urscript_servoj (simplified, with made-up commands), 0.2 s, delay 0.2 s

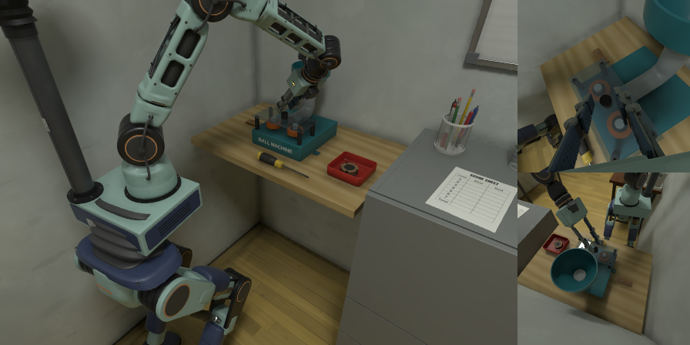R joints 44 28 7 95 39 70 63, 516 -158 964, 30 57 -76, 88 -47 0, 40. Torso joints 261. Base. Camera -446 -622 1425, 70 43 -57, 50 -86 -2
servoj([0.7607, 0.4900, 0.1222, 1.6524, 0.6817, 1.2242, 1.1008])
rq_move(182)
set_torso([0.261])
set_base([0.000, 0.000, 0.0000])

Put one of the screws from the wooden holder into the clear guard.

servoj([0.5650, 0.4998, 0.1353, 1.4718, 0.4788, 1.3064, 1.2389])
rq_move(195)
